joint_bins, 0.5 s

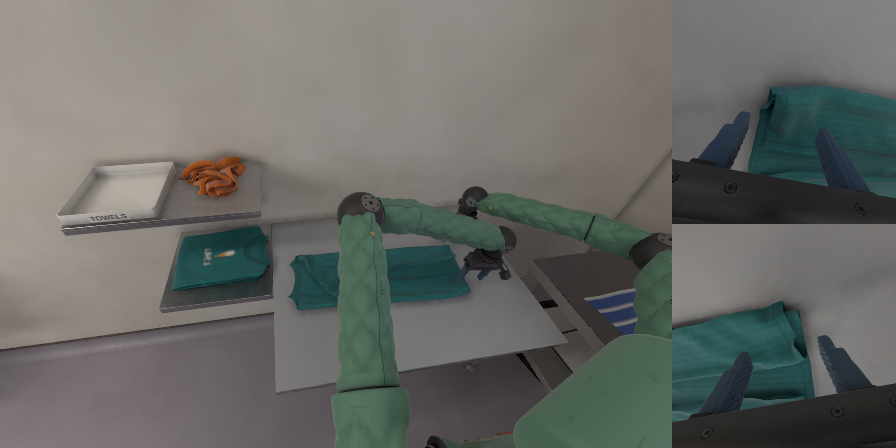R joints 96 44 -104 89 -80 75 42, 872 -253 79, -1 14 -99, 1 -99 -14, 69. L joints 105 -1 -111 93 99 -75 91, 678 -245 80, 9 11 -99, -2 99 11, 69. Torso joints 611. Base. Camera 33 324 966, 73 -9 -67, -10 -99 2

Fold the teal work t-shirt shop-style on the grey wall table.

118 126 125 126 121 118 128 161 118 124 119 123 124 133 128 160 129 128 128 128
